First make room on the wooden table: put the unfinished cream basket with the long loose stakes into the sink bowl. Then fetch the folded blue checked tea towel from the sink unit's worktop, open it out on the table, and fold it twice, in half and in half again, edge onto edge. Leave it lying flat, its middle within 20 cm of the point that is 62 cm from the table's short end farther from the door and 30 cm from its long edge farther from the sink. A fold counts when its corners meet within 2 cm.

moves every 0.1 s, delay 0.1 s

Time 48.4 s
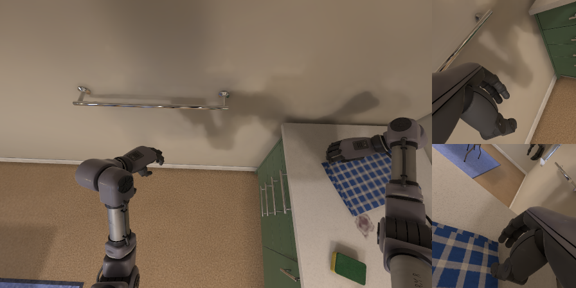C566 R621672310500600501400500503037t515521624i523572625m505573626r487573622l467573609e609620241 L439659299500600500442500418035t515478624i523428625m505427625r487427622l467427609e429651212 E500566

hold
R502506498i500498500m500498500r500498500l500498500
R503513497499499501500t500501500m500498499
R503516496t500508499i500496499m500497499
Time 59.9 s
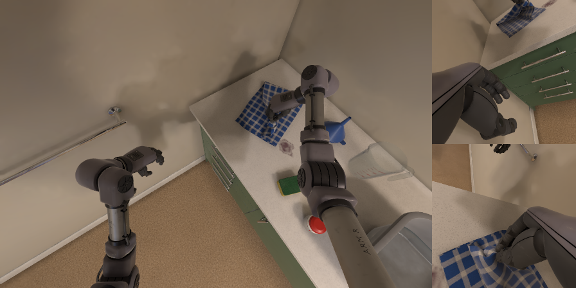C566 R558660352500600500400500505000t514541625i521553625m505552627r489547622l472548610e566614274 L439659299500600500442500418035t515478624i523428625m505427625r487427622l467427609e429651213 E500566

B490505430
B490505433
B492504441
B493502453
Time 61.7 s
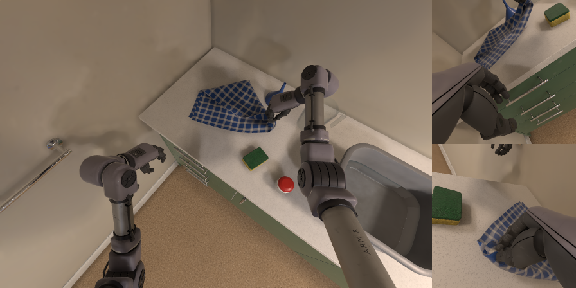C566 R558660352500600500400500505000t514542624i521554626m505552627r489547622l472548610e564614277 L440659302500600500443500418035t515478624i523428625m505427625r487427622l467427609e432651215 E500566

L519506541500498500500
L521507544500497501500
L522507547501497501500
L522507547501497500500
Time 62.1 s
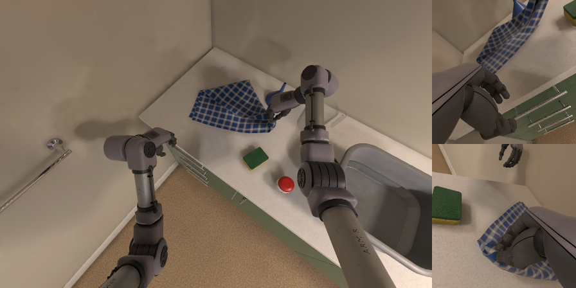C566 R558660352500600500400500505000t514542624i521554626m505552627r489547622l472548610e564614277 L450663322500600499446499416035t515478624i523428625m505427625r487427622l467427609e447649230 E500566

L521508546501497500500
L521508546501497500500
L521507546501497500500
L521507548501497500500
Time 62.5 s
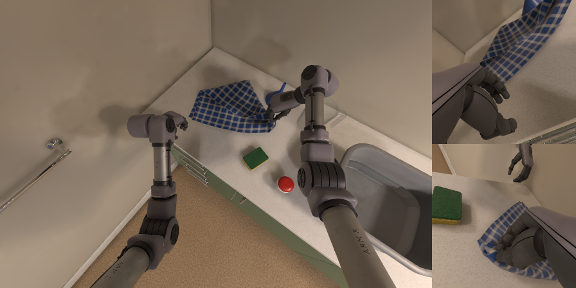C566 R558660352500600500400500505000t514542624i521554626m505552627r489547622l472548610e564614277 L459666342500600499450500414035t515478624i523428625m505427625r487427622l467427609e456642245 E500566

L522508547501497500500
L521508546501496500500
L519507543
L517506538501497500500
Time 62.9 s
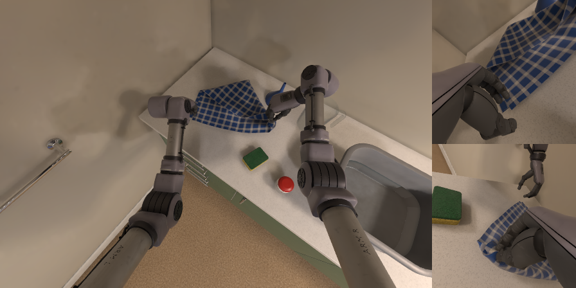C566 R558660352500600500400500505000t514542624i521554626m505552627r489547622l472548610e564614277 L469670362500600499453499412035t515478624i523428625m505427625r487427622l467427609e459630261 E500566

L513505529
L508503518
L503502508501499500500
L500501502
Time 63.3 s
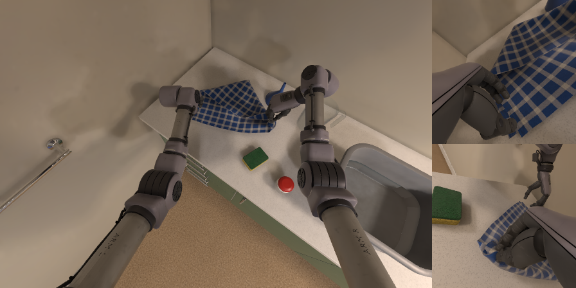C566 R558660352500600500400500505000t514542624i521554626m505552627r489547622l472548610e564614277 L474671373500600499455499411035t515478624i523428625m505427625r487427622l467427609e460618272 E500566

hold
hold
hold
hold
L500504500
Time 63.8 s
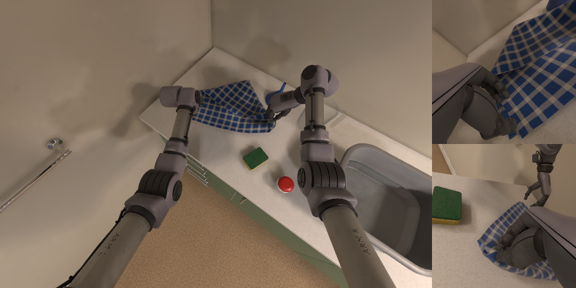C566 R558660352500600500400500505000t514542624i521554626m505552627r489547622l472548610e564614277 L474672373500600500456500410035t515478624i523428625m505427625r487427622l467427609e460618272 E500566

L501508500
L501512499
L501514499
L501514499
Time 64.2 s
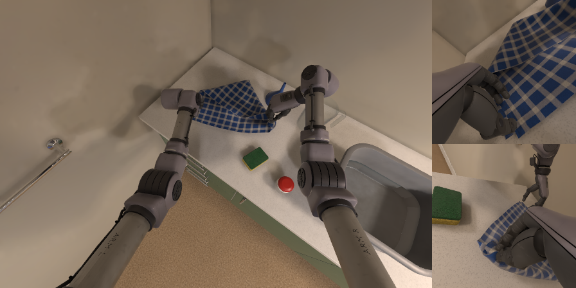C566 R558660352500600500400500505000t514542624i521554626m505552627r489547622l472548610e564614277 L474676373500600500456500410035t515478624i523428625m505427625r487427622l467427609e460618273 E500566

L501510499
L501505500
hold
L500500500
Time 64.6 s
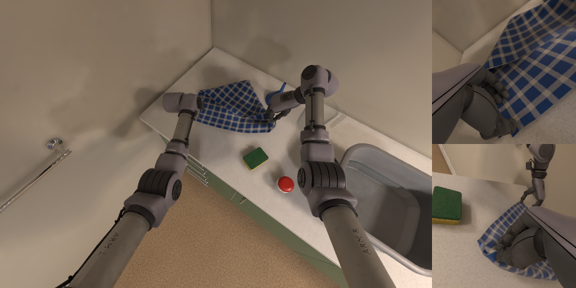C566 R558660352500600500400500505000t514542624i521554626m505552627r489547622l472548610e564614277 L474679373500600500456500410035t515478624i523428625m505427625r487427622l467427609e460618273 E500566

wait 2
L500501500
L500503500
L500503500
L500504500t501501500
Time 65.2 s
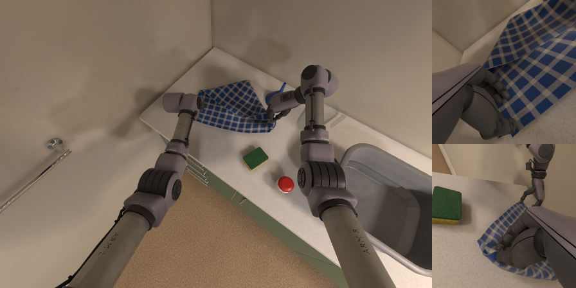C566 R558660352500600500400500505000t514542624i521554626m505552627r489547622l472548610e564614277 L474680373500600500456500410035t515478624i523428625m505427625r487427622l467427609e460618273 E500566

L500505499
Lr500501500
Lt500495500i500503500m500503500r500504500l501504500
Li500504500m500504500r500505500l501505500
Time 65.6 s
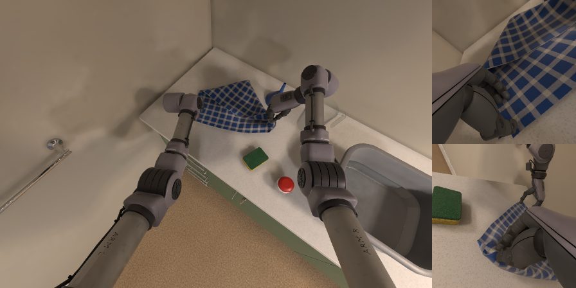C566 R558660352500600500400500505000t514542624i521554626m505552627r489547622l472548610e564614277 L474680373500600500456500410036t515479624i523428625m505428625r487428622l467427609e460617273 E500566

Lm500504500r500505500l501505500
L500504498t500495500i500504500m500504500r500505500l501505500
Lt500495500i500504500m500504500r500505500l501505500
Lt500495500i500504500m500504500r500505500l501505500
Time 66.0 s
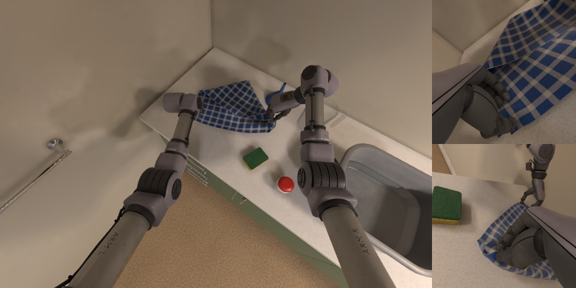C566 R558660352500600500400500505000t514542624i521554626m505552627r489547622l472548610e564614277 L474680373500600500456500410029t515476624i522432625m505432625r488434622l468433609e460617273 E500566

Lt500494500i500505500m500504500r500505500l501505500
L500505498i500505500m500504500r500505500l501505500
Lt501494500i500505500m500504500r500505500l501505500
Lt501498499i499506500m500505500r500506500l501505500
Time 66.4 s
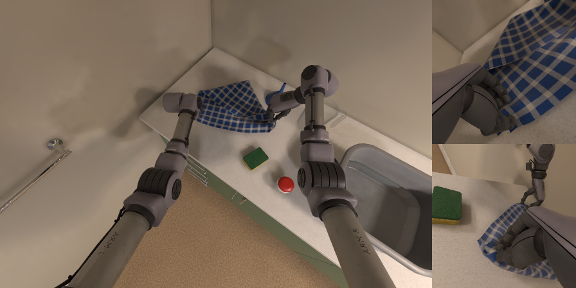C566 R558660352500600500400500505000t514542624i521554626m505552627r489547622l472548610e564614277 L474680373500600500456500410021t514473625i522437626m505437625r488441622l469441609e460617273 E500566

L500505498500500500500i499506500m500505500r500506500l501505500
Li499507499m500505500r501506500l501506500
Lt500498500i499507499m500505500r501506500l501506500
Li499507499m500506500r501506499l501505500
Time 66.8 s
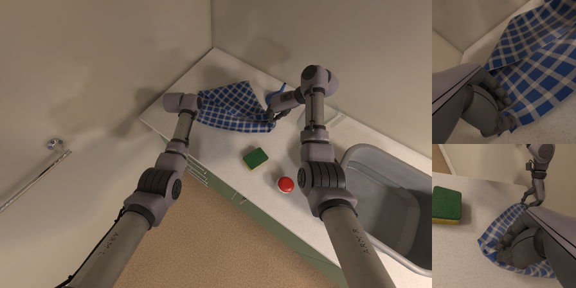C566 R558660352500600500400500505000t514542624i521554626m505552627r489547622l472548610e564614277 L474680373500600500456500410015t515473624i521443626m505442626r489448622l471447610e460617273 E500566

Li499506500m500506500
Li499506500m500506500
Li499507498m500506499
Lt500495499i500502499m500502499
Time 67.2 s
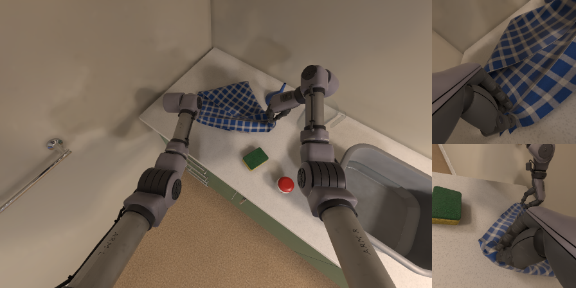C566 R558660352500600500400500505000t514542624i521554626m505552627r489547622l472548610e564614277 L474680373500600501456500410008t515473625i521450625m505448626r489453621l472451610e460617273 E500566

Lt502480495i499508497m500504498
Lt503467487i499515493m500507495
L500505498t505461481i498520490m500511494
hold
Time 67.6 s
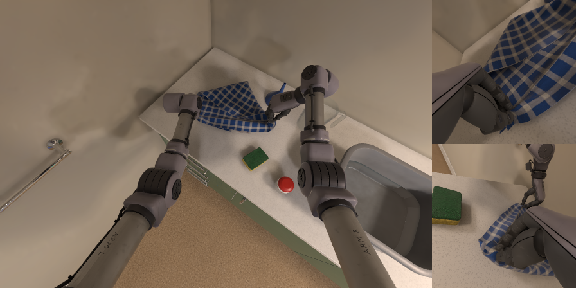C566 R558660352500600500400500505000t514542624i521554626m505552627r489547622l472548610e564614277 L474680373500600500456500410001t514467624i520452625m505449625r489453621l472451610e460617273 E500566

hold
Lt507466483i498521489m500512494
Lt507465483m500513494
hold
Lm500514494
Lt508465482m500514493
hold
R500499499 L501503497m500514493
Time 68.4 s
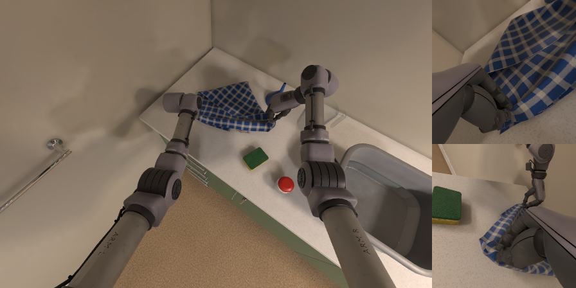C566 R558660352500600500400500505000t514542624i521554626m505552627r489547622l472548610e564614277 L474680373500600501456501410000t512463623i520453625m505450626r489453621l472451610e460617273 E500566

R499496499 L501498497
R498493499 L500491496t508465482
R497489500500501500500 L499484496t508465482m500515492
R495486499500504501500 L496477495501500500500
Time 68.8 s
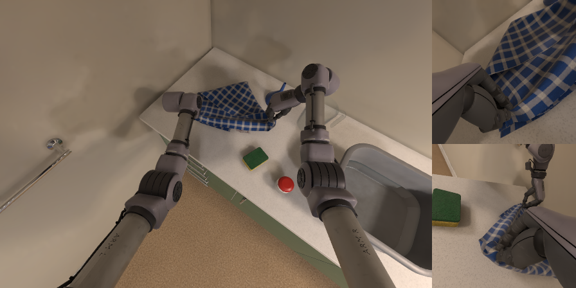C566 R557658352500600500400500505000t514542624i521554626m505552627r489547622l472548610e564614277 L474678372500600500456500410000t511462623i520453625m505449627r489453621l472451610e460619272 E500566

R494483498501507502500 L492473492502500499500
R494482495502511502500 L487472487502500499500
R492480494502514503500 L484471485502500499500
R491479493502516503500 L482470483503500498500
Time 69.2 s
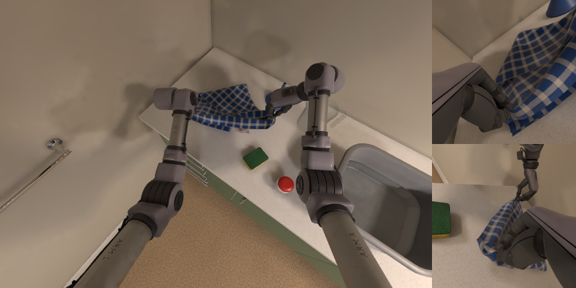C566 R554649350498600502402497518000t514542624i521554626m505552627r489547622l472548610e564619273 L470665368501600503456503410000t511462623i520453625m505449627r489453621l472451610e460624267 E500566

R492478493502517504500 L481469483503500498500
R492478493502516504500 L481469482503500498500
R491478493502516504500 L481469483503499498500
R490478493502516504500 L481470483503499499500
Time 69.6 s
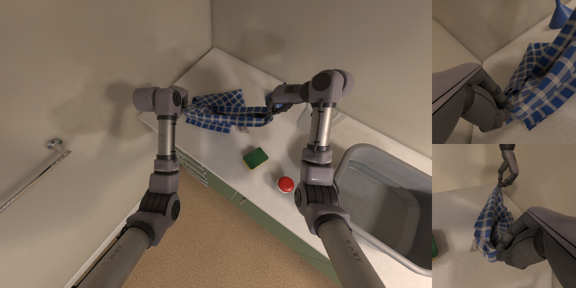C566 R551640348494600506409491541000t514543624i521554626m505552627r489547622l472548610e565626266 L462651360504600509456510411000t511462623i520453625m505449627r489453621l472451610e457631261 E500566

R491478492503517504500 L481469483503500499500
R492478493503517504500 L481469483503500498500
R491479493502516503500 L480470483503500498500
R491479493502516503500 L481470483503500498500
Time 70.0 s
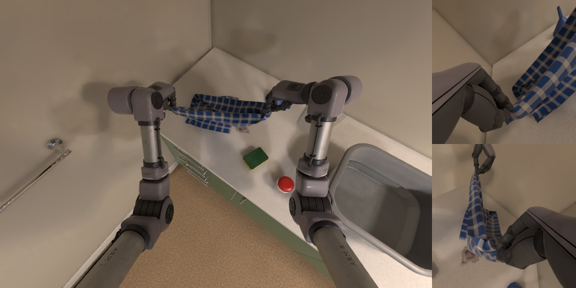C566 R547631345490599512422485560000t514543624i521554626m505552627r489547622l472548610e562632261 L455639354506599513457515411000t511462623i520453625m505449627r489453621l472451610e452634258 E500566

R491478493502517503500 L481469483503500498500
R491478493502517503500 L481469483503500498500
R491479494502516503500 L481470484503500498500
R493480494502515503500 L483472485503500498500
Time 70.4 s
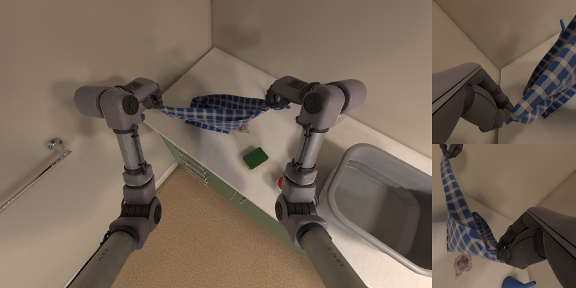C566 R543621342489598518440479578000t514543624i521555626m505552627r489547622l472548610e553634259 L447626346509598519458521412000t511462623i520453625m505449627r489453621l472451610e443636258 E500566

R493482494502513503500 L484475486
R495487495501509502500 L488482490501500499500
R497491497501506501500 L492488494501500499500
L496494497
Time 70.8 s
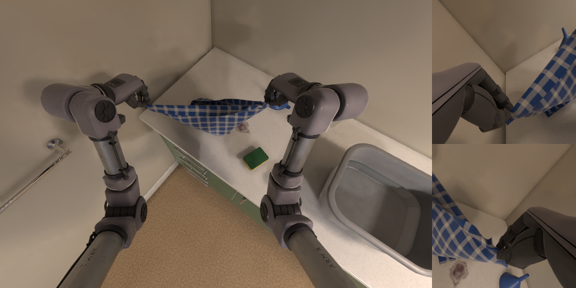C566 R540613339488597523458474587000t514544624i521555626m505552627r489547622l472548610e541633259 L440614340511597522458525413000t511462623i520453625m505449627r489453621l472451610e433635258 E500566

R500499500500501499500 L498498500
hold
hold
hold
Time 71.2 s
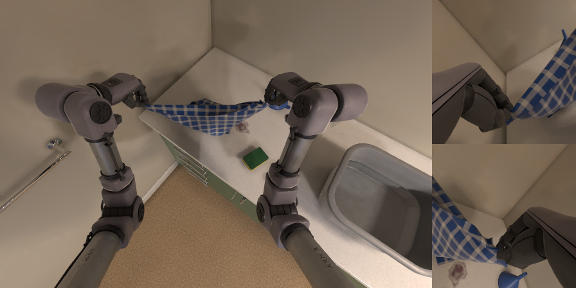C566 R539612339489597523460474588000t514544624i521555626m505552627r489547622l472548610e539633259 L440614339511597523458525413000t511462623i520453625m505449627r489453621l472451610e431635258 E500566

hold
hold
hold
hold
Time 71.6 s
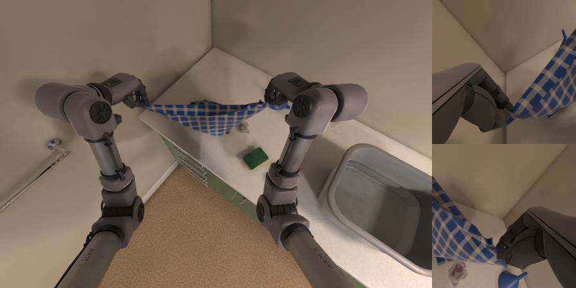C566 R539612339489597523460474588000t514544624i521555626m505552627r489547622l472548610e539633259 L440614339511597522458525413000t511462623i520453625m505449627r489453621l472451610e431635258 E500566

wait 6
R497500501 L501498503501499500500
R495500502 L503496504
R496500502 L502497503
hold
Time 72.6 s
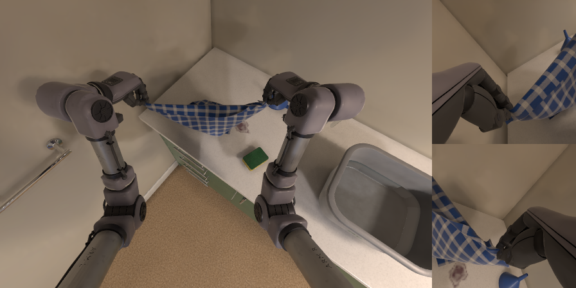C566 R538612340489597523460474588000t514544624i521555626m505552627r489547622l472548610e537632259 L440612340511597523459526413000t511462623i520453625m505449627r489453621l472451610e432634259 E500566

R500500500500499500500
R500500500
hold
hold
B498502502
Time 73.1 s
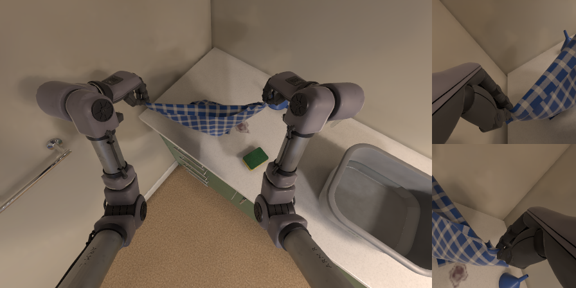C566 R538612340489597523459474588000t514544624i521555626m505553627r489547622l472548610e537632259 L441612340511597523459526413000t511462623i520453625m505449627r489453621l472451610e433634259 E500566

B493507506
B486514510
B479520515
B472525520
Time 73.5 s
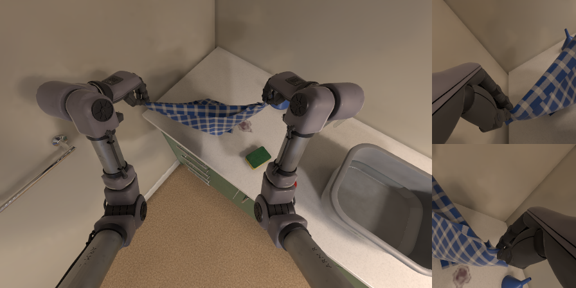C566 R538612340489597523459474588000t514544624i521555626m505553627r489547622l472548610e537632259 L441612341511597523459526413000t511462623i520453625m505449627r489453621l472451610e433634259 E500566

B467530524
B462535527
B459539530
B455542533
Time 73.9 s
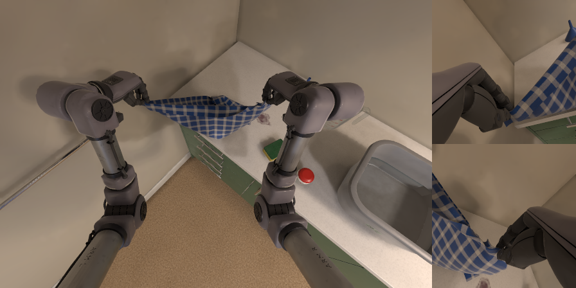C566 R538612340489597523459474588000t513544624i521555626m505553627r489547622l472548610e537632259 L441612341511597523459526413000t511462623i520453625m505449627r489453621l472451610e433634259 E500566

Rt507536479 B452544535
B450545535
B450545535
B450545536
